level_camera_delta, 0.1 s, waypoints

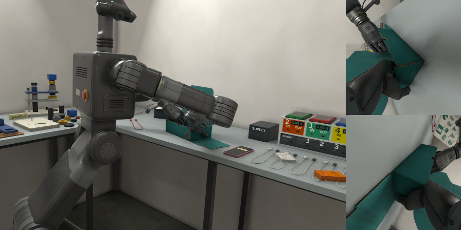R 186 368 1381, 74 52 42, -58 19 79, 0, tips 16 41 123, 20 53 126, 4 51 124, -12 48 120, -27 48 109. L 56 367 1547, 45 75 48, -57 -17 80, 30, tips 15 -25 125, 21 -70 125, 4 -69 126, -12 -69 121, -28 -72 109. Base. Camera 395, 1 19 98, 100 -5 0

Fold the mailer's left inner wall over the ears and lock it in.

R502510498503500496501t504531483i500479490m501494497r500500500l500500500 L500500502499500495488t500493500i500507501m500508500r500507500l500507500 B501500500
